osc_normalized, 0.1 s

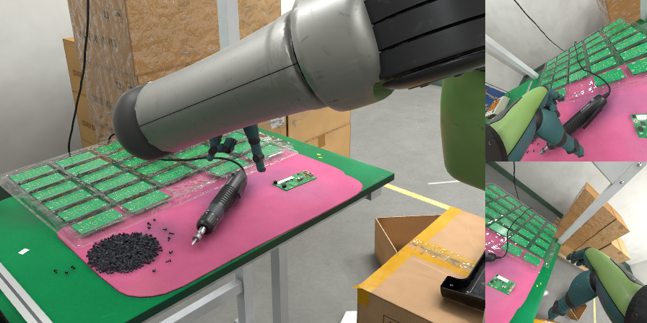R 615 -217 301, 0 0 -100, 100 0 0, 96, tips 15 -12 123, 21 106 124, 4 106 125, -13 107 122, -28 104 102. L 588 57 104, 5 2 -100, -89 -46 -5, 68, tips 15 11 123, 15 -101 125, 6 -44 75, -10 -40 67, -21 -39 61. Camera -212 583 531, 75 -51 -41, -58 -81 -5

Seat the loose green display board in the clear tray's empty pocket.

[0.000, 0.000, 0.000, 0.000, 0.000, 0.000, -1.00, 0.000, 0.000, 0.000, 0.000, 0.000, 0.000, 0.000, 0.000, 0.000, 0.000, 0.000, 0.000, 0.000, 0.000, 0.000, 0.004, -0.057, -0.010, -0.001, 0.007, -0.044, -0.04, 0.000, -0.020, -0.003, 0.003, 0.024, -0.002, 0.000, 0.000, 0.000, 0.000, 0.000, 0.000, 0.000, 0.000, 0.000]
